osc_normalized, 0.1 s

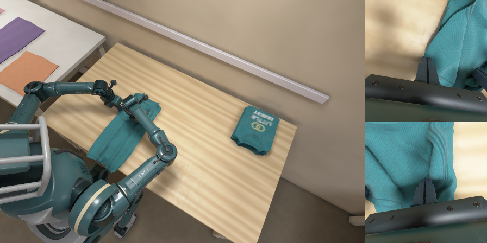R 502 -39 820, 13 -1 -99, 9 -100 3, 2. L 504 110 816, 14 -16 -98, 6 -98 17, 2. Base. Camera 124 -480 1844, 42 20 -89, 49 -87 3

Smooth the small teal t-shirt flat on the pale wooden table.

[0.001, 0.008, 0.023, 0.010, 0.000, 0.002, 1.00, 0.003, 0.005, 0.036, 0.000, 0.000, 0.000, 1.00, 0.000, 0.000, 0.000]
